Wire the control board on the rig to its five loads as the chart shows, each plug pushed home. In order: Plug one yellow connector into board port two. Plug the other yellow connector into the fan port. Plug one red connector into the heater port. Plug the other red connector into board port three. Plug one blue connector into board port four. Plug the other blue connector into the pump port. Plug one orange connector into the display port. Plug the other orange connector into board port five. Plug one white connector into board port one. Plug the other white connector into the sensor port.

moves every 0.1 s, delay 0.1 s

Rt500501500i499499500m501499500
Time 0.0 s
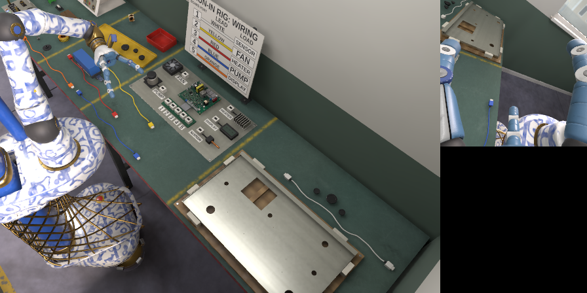C555 R410739492555522419418497443142t500418647i571541647m429541647e340679485

Rt500503500i495497501m505497501
Rt500521506i479488506m521488506
Rt500531507i479488505m521488505
Rt500531506i479488504m521488504
Rt500535500i479488501m521488501
Rt500537493i479488499m521488499
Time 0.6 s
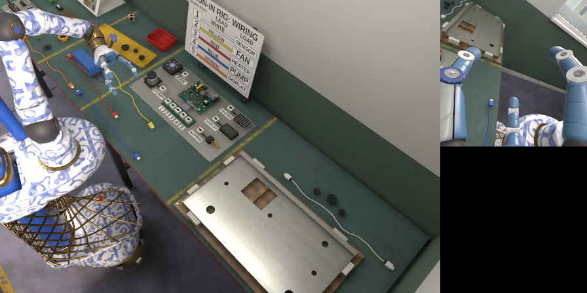C555 R410739491555522419418497443097t500447653i550529652m450529652e340679485

Rt500537489i479488498m521488498
Rt500535483i483490496m517490496
Rt500531479i487493496m513493496
Rt500528475i492495496m508495496
Rt500522477
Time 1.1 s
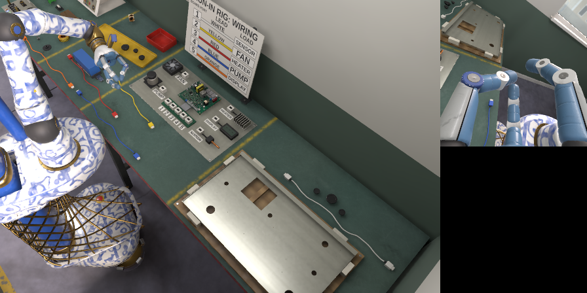C555 R410739491555522419418497443023t500497640i524514650m476514650e340679485

Rt500517480i498499499m502499499
Rt500510483
Rt500505488 B497497506
B491491520
Rt500500495 B483482537
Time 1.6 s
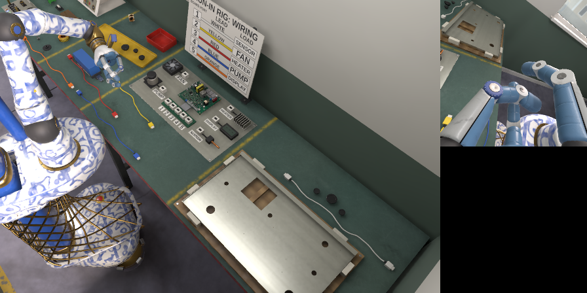C555 R410739492555522419418497443030t500527607i518511647m482511647e339679485

Rt500499496 B476474552
B472469561
B472468562
B474471557
B479478545
